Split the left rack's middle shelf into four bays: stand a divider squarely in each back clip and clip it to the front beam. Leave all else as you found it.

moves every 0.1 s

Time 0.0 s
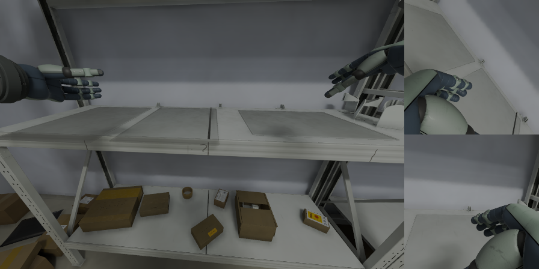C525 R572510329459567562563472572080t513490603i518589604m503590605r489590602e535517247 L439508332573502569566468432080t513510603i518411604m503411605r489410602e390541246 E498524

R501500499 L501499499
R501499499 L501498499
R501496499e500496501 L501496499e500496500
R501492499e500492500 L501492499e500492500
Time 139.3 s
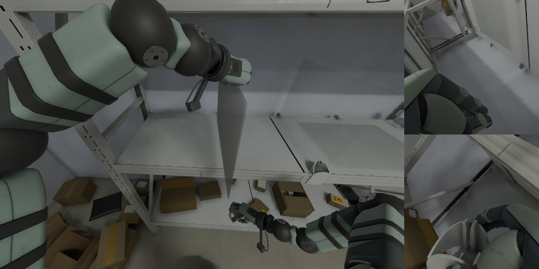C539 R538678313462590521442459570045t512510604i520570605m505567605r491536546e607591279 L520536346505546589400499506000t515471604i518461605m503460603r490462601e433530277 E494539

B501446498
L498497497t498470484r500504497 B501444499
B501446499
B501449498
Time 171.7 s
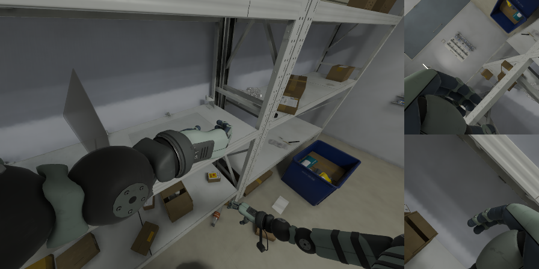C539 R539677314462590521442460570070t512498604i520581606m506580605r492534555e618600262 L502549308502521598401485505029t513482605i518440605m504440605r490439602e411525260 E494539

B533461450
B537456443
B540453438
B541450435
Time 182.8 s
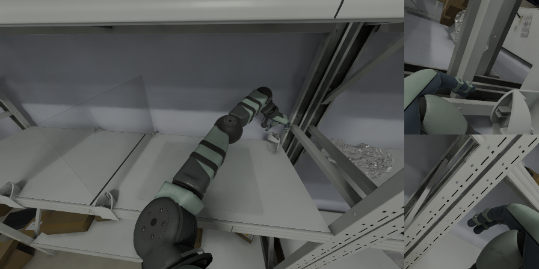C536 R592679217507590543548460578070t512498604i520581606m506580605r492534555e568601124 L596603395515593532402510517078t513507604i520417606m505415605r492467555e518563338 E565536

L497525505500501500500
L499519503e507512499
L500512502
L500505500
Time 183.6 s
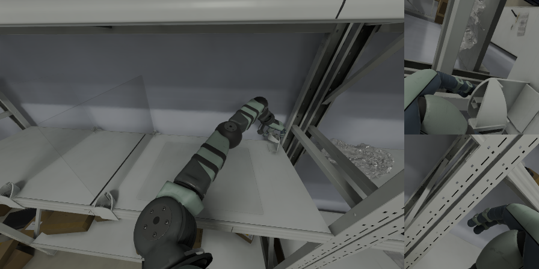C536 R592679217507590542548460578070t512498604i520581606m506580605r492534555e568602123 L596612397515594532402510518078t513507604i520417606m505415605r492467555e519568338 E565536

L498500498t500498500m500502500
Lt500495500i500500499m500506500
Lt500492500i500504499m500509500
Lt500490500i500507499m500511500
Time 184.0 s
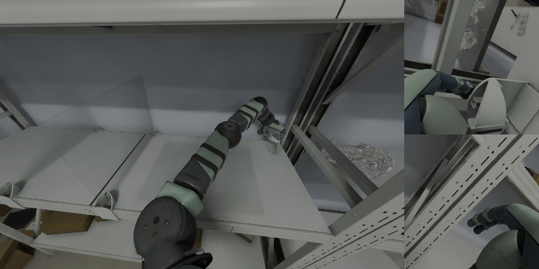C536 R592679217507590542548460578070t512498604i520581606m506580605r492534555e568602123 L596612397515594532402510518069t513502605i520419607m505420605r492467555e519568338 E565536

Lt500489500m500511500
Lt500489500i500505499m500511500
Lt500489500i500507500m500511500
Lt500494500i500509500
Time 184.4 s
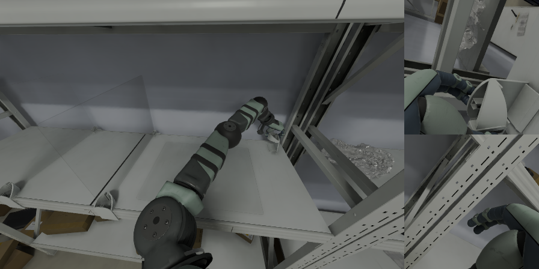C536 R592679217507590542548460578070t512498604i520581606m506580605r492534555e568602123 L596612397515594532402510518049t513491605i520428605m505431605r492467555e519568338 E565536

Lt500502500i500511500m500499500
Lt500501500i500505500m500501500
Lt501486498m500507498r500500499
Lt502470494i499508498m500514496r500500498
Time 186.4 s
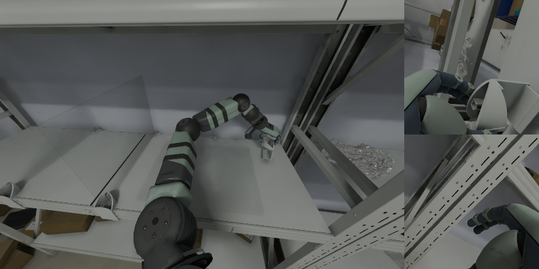C536 R592679217507590542548460578070t512498604i520581606m506580605r492534555e568602123 L578606374520593530406510534044t513489604i520433605m505433605r491465547e486571350 E565536

L484511478499505500500
L491514488
L497513495500501500500
L499509498500501500500
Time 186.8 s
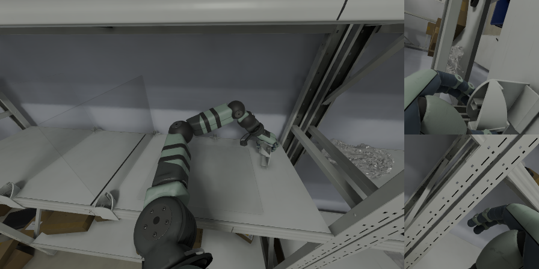C536 R592679217507590542548460578070t512498604i520581606m506580605r492534555e568602123 L575612370522593529407510537044t513489604i520433605m505433605r491465547e479575351 E565536

L499504499
L499501499
hold
hold
Lt503465491i498517497r500499500
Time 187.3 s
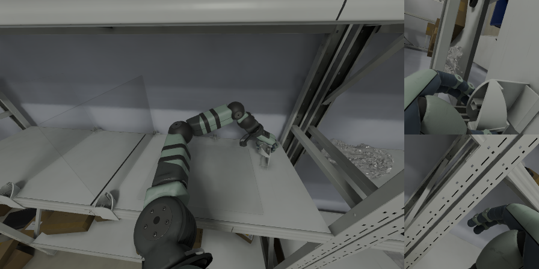C536 R592679217507590542548460578070t512498604i520581606m506580605r492534555e568602124 L575612370522593528408510537044t513489604i520433605m505433605r491465547e479575351 E565536

Lt501483497i499508499m500510498
Lt501500500i501500500m500500501r500501500
Lt500501500i501499500m500499500r500501500
hold
Lt500499500i500499500m500499499
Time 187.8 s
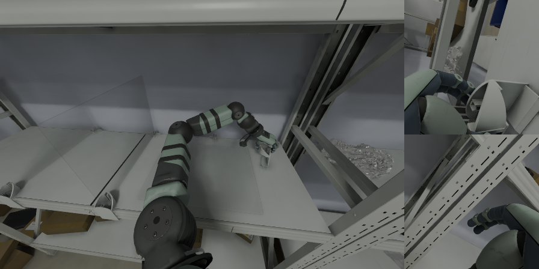C536 R592679217507590542548460578070t512498604i520581606m506580605r492534555e568602124 L575613370522594528408510537048t512492604i520431605m505431605r491465547e479575351 E565536

Lt501500500i500498500m500499500
Lt501504500i500495500m500495500r500500501
Lt501508500i500492500m500491500r500501504
Lt500509500i500490500m500489500r500500505
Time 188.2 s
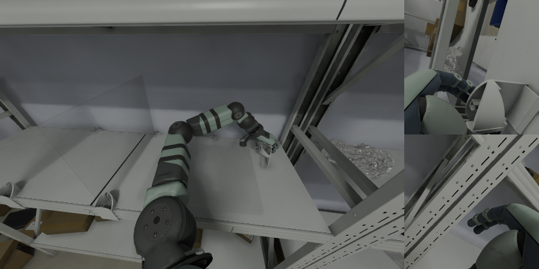C536 R592679217507590542548460578070t512498604i520581606m506580605r492534555e568602123 L575613370521594528408510537060t513497605i520425606m505424605r492466549e479575351 E565536

Lt500509500i499490500m500489500r500501505
Lt500507500i499492500m500492500r500501504
Lt500504500i500497500m500497500r500501503
Lr500500502
Li500501500
hold
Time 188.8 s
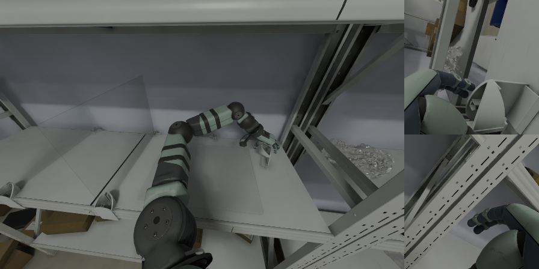C536 R592679217507590542548460578070t512498604i520581606m506580605r492534555e568602123 L575613370522593528408510537077t513506604i520416606m505416605r492466555e479575351 E565536

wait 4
L499499500
hold
hold
L499497499
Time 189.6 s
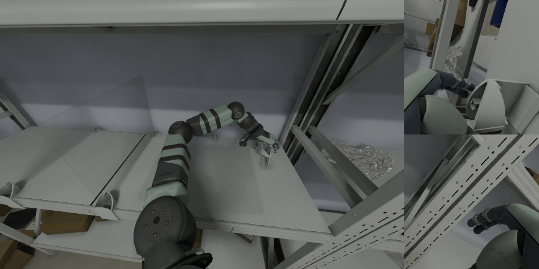C536 R592679217507590542548460578070t512498604i520581606m506580605r492534555e568602123 L575613370522594528408510537077t513506604i520416606m505416605r492466555e479575351 E565536

L498490496
L496482493
L494475491
L492471490
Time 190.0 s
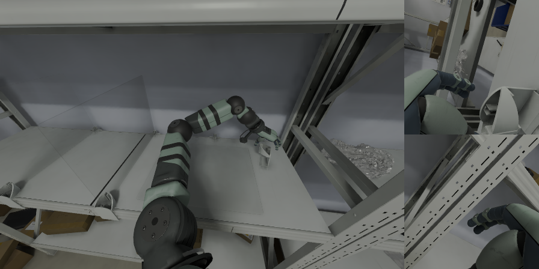C536 R592679217507590542548460578070t512498604i520581606m506580605r492534555e568602123 L573605368522593528408510537077t513506604i520416606m505416605r492466555e478573350 E565536

L491472485
L489477480
L484484474
L479491470
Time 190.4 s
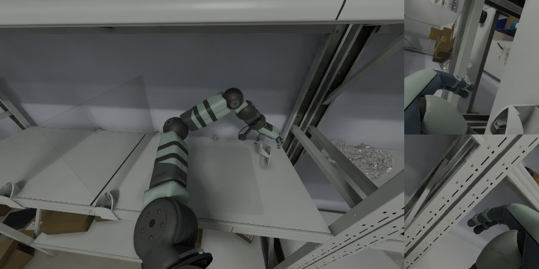C536 R592679217507590542548460578070t512498604i520581606m506580605r492534555e568602124 L568596358522593528408510537077t513506604i520416606m505416605r492466555e475570350 E565536

L473496478
L468499491
L469501502500500500500
L475502508
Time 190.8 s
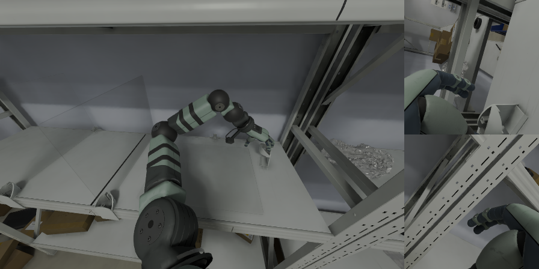C536 R592679217507590542548460578070t512498604i520581606m506580605r492534555e569602124 L556596356522593529408510537077t513506604i520416606m505416605r492466555e465574349 E565536

L486501507
L495500502
hold
hold
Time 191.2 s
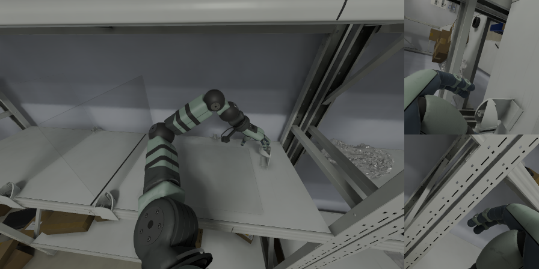C536 R592679217507590542548460578070t512498604i520581606m506580605r492534555e568602124 L553596357522593528408510537077t513506604i520416606m505416605r492466555e462575348 E565536

L499499499
B500494502
B501484504
B502473507
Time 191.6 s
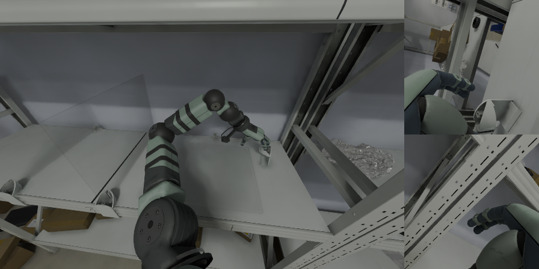C536 R593679216507590542548460578070t512498604i520581606m506580605r492534555e569602123 L554596356522593528408511537077t513506604i520416606m505416605r492466555e463575348 E565536

B503463510
B503453513
B504445514
B504440516
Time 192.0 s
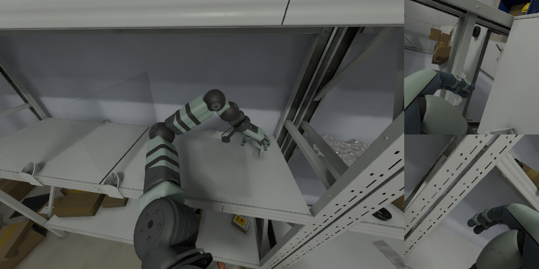C536 R593679216507590542548460578070t512498604i520581606m506580605r492534555e567602126 L554596357522593529408510537077t513506604i520416606m505416605r492466555e462575351 E565536

B505437517
B505436517
B505437517
B504440516
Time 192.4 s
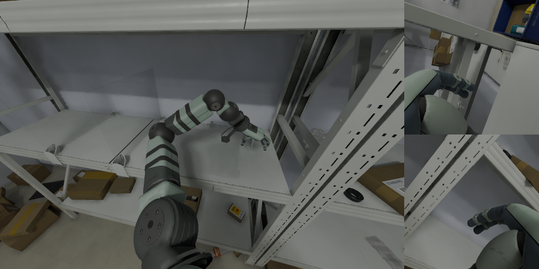C536 R592679217507590543548460578070t512498604i520581606m506580605r492534555e566602127 L553596357522593529408510537077t513506604i520416606m505416605r492466555e461575352 E565536

B504444515
B504450513
B503458512
B502468509
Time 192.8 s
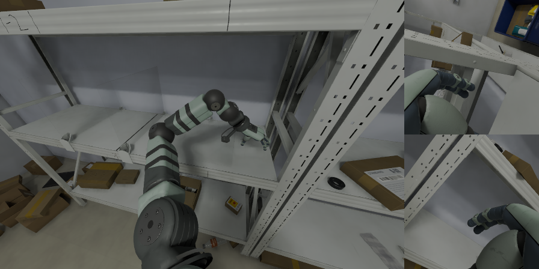C536 R592679217507590543548459578070t512498604i520581606m506580605r492534555e567602126 L553596357521593529408510537077t513506604i520416606m505416605r492466555e461575351 E565536

B501479506
B501490503
hold
hold
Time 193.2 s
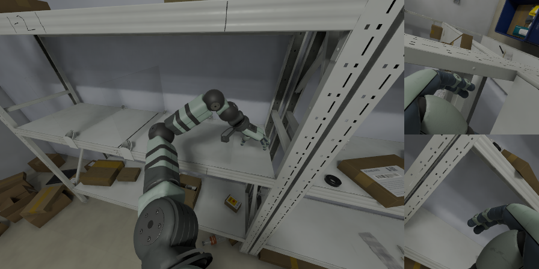C536 R592679217507590543548460578070t512498604i520581606m506580605r492534555e568602124 L553596358522593529408510537077t513506604i520416606m505416605r492466555e462575349 E565536

hold
hold
hold
L501495508502497496500t500501500i500498500m500499500
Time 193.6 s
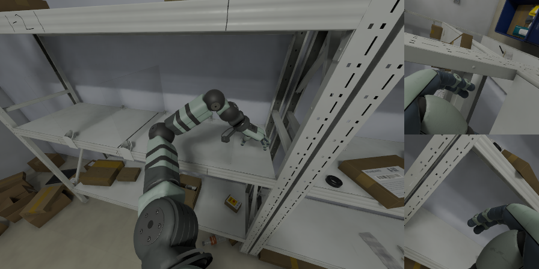C536 R592679217507590543548460578070t512498604i520581606m506580605r492534555e568602124 L553596358522593529408511537077t513506604i520416606m505416605r492466555e462575349 E565536

L502492520503493492500
L503490529503490488500
L504489532503489486500
L503490530503489486500
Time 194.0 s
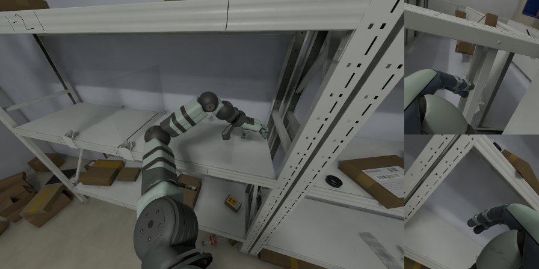C536 R592679217507590542548460578070t512498604i520581606m506580605r492534555e569602123 L556592370533587537406526523079t513507604i520414605m505415605r492466555e458578347 E565536

L503491527503488486500
L503493523502488486500
L503495521501488486500
L502496520501488485500
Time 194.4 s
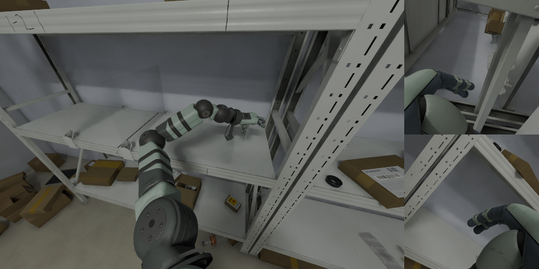C536 R592679217507590542548460578070t512498604i520581606m506580605r492534555e569602124 L558589381543578546411545508079t513507604i520414606m505415605r492466555e453581346 E565536

L502497518501488485500
L501498516500489486500
L501499514499489486500
L501500512498488486500
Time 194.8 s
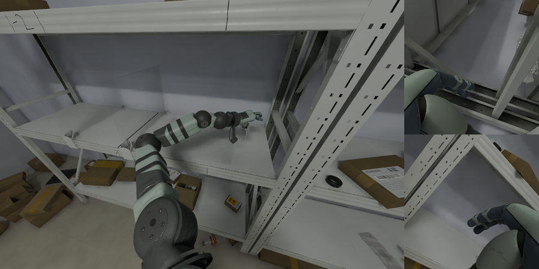C536 R592679217507590542548460578070t512498604i520581606m506580605r492534555e569602124 L559588389550569553422562492079t513507604i520414606m505415605r492466555e449584344 E565536

L500501511497488486500
L500501510497488486500
L500502509497488486500
L500503508497488486500
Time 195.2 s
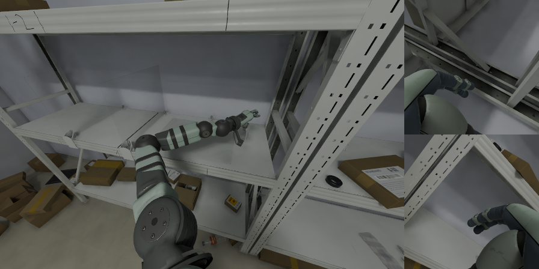C536 R592679217507590542548460578070t512498604i520581606m506580605r492534555e569602124 L559589394553561559440576476079t513507604i520414606m505415605r492466555e448585344 E565536

L500503507496489486500
L500503507496489487500
L500503507495488487500
L500504506495488487500
